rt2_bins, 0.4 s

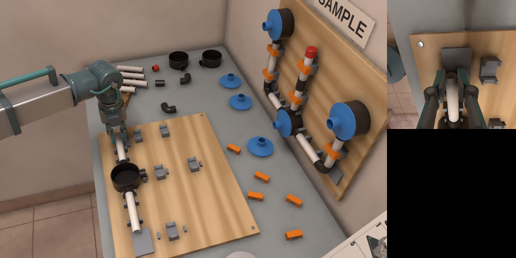R 668 283 893, 0 0 -100, 100 0 0, 18. Base. Camera 682 -455 1662, 20 66 -72, 96 -28 1

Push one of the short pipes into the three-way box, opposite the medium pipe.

0 128 125 128 128 128 128 231 128 128 128
